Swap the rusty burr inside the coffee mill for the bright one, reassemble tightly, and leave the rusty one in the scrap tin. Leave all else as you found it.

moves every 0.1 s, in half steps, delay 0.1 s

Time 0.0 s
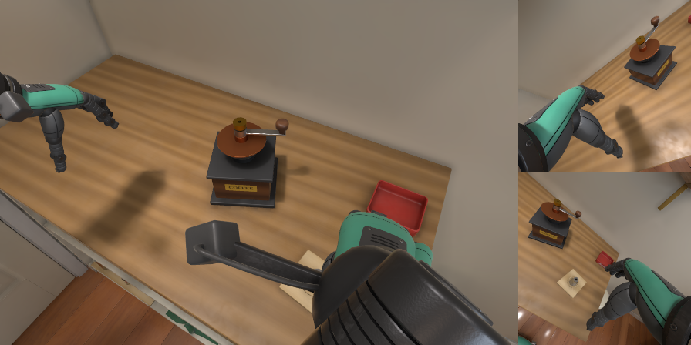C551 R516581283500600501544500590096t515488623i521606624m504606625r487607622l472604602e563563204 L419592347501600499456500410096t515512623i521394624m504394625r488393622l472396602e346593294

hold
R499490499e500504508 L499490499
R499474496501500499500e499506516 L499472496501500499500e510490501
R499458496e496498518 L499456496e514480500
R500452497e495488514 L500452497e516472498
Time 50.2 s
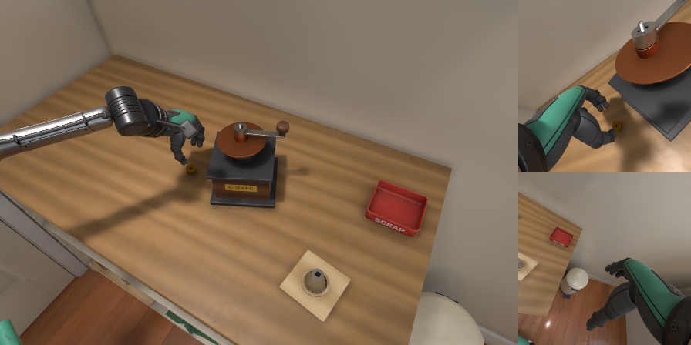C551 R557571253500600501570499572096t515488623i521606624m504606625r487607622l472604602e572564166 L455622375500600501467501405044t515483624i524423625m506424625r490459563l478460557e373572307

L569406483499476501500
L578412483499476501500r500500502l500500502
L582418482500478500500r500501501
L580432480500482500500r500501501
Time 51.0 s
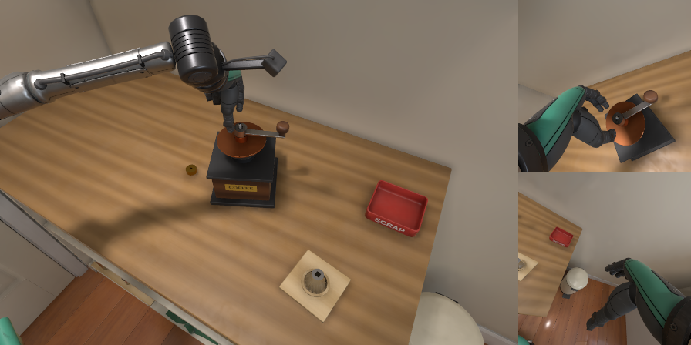C551 R557571253500600501570500572096t515488623i521606624m504606625r487607622l472604602e572564166 L483597368500600500491500400044t515482624i524424625m506424625r490460566l479461560e398557320

L507512498e507496501
L500512500500500500500e499496499
hold
hold
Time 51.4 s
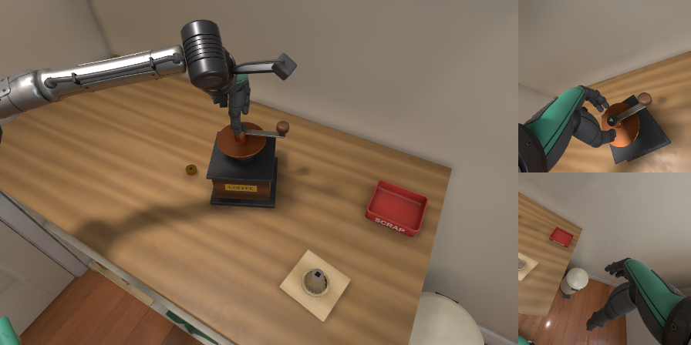C551 R557571253500600501570500572096t515488623i521606624m504606625r487607622l472604602e572564165 L484598368500600500492500400044t515482624i524424625m506424625r490460566l479461560e399557320

hold
hold
L499508499t500497500i500502500m500503500
L501516499t500495500i500505500m500505500
L501522499m500505500
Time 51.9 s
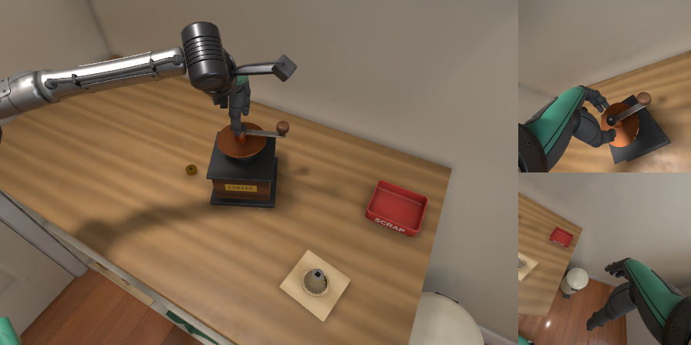C551 R557571253500600501570500572096t515488623i521606624m504606625r487607622l472604602e572564166 L484600368500600500492500400039t515480624i524426625m506426625r490460566l479461560e398557320

L501524499t500496500i500505500m500505500
L500520500t500496500i500505500m500505500
L500514500t500496500m500505500
Lt500496500i500505500m500505500
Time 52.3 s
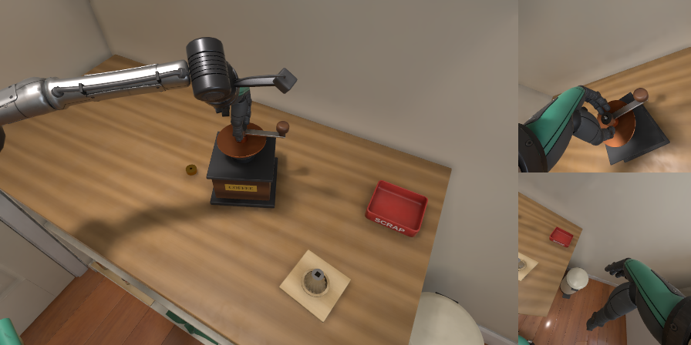C551 R557571253500600501570500572096t515488623i521606624m504606625r487607622l472604602e572564166 L484604368500600500491500400029t515476624i524431625m506432625r490460566l479461560e398558320

Lt500496500i500505500m500505500
Lt500495500m500505500
Lt500495500i500505500m500500499
Lt500499500i500501500m500502499
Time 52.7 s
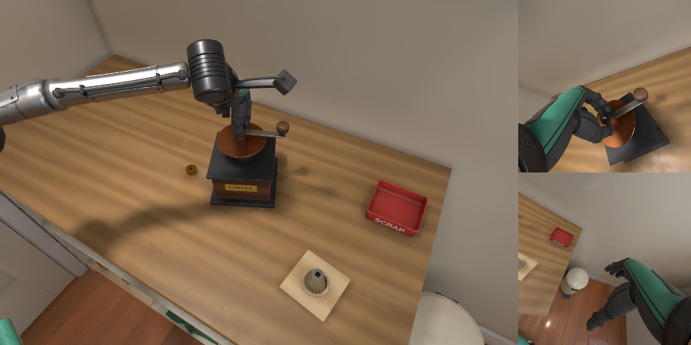C551 R557571253500600501570500572096t515488623i521606624m504606625r487607622l472604602e572564166 L484604368500600500492500400021t515472625i524436626m506435626r490460566l479461560e398558320

L499500499t501488496i499505498m500507497r500500499l500500498
Lt502479493i498510497m500512496r500500497
Lt502479493i498511497l501500497
L500498500i498511497m499512496r500500497
L500496500t501480493r500500497l501500497
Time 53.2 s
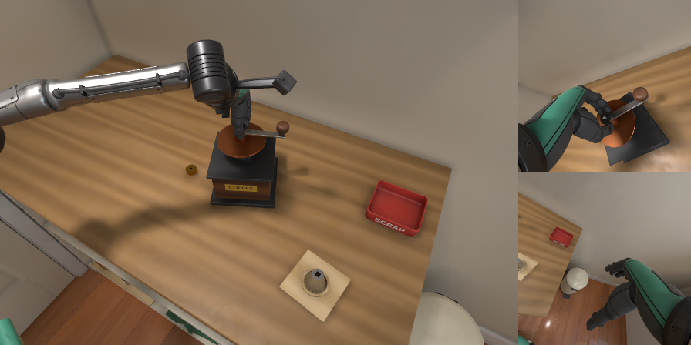C551 R557571253500600501570500572096t515488623i521606624m504606625r487607622l472604602e572564166 L484604368500600500491500400018t516470624i524437625m507436625r490460563l479461558e398558320

L500490500
L499480499r500500497l500500498
L499472499t502476492i498512496m500512495r500500497l500500498
L499468499t502474490i498513495m500514494l500500498
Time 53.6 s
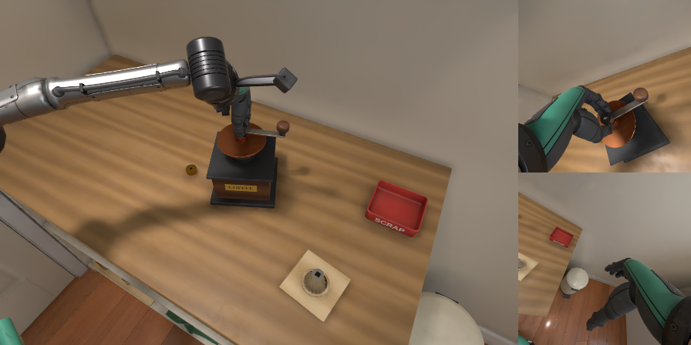C551 R557571253500600501570500572096t515488623i521606624m504606625r487607622l472604602e572564166 L484603368500600500491500400018t515470624i523437626m506437625r490460560l479461555e398558320

L499466499t501480493i499510496m500511495r500499498l500499498
L503464494l500499498
L508466489t502478492i498511496r499499499
L522480471t502475491i498512496m499513495r499499499l500499499
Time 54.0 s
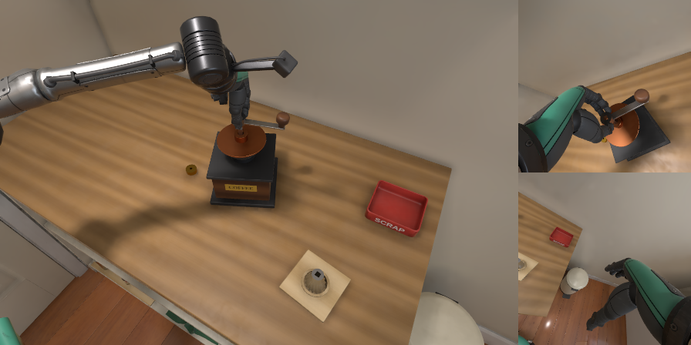C551 R557571253500600501570500572096t515488623i521606624m504606625r487607622l472604602e572564166 L484596367500600500492500400018t515470624i524438625m506437625r491459558l479460552e399557320

L535502453t503472489i498513495m499514494e523484502
L544530437t503471488i498514495m500515494r500499499l500499499
L551548430r500499499
L553564428500498500500
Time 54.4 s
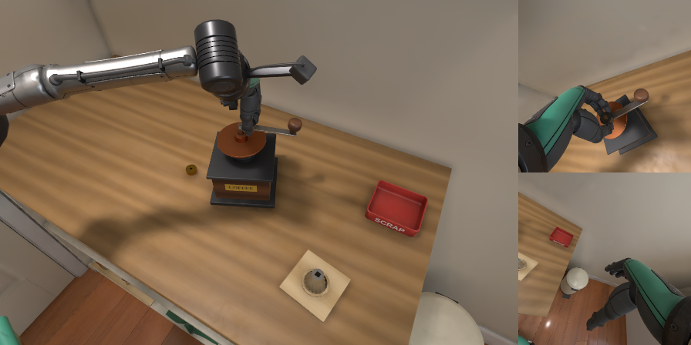C551 R557571253500600501570500572096t515488623i521606624m504606625r487607622l472604602e572564166 L491596359500600500492500400017t515470624i524438625m506437625r490459557l478459551e403554321

L548572433
L546580438e548508508
L542584443e552510506
L536590449e552518506
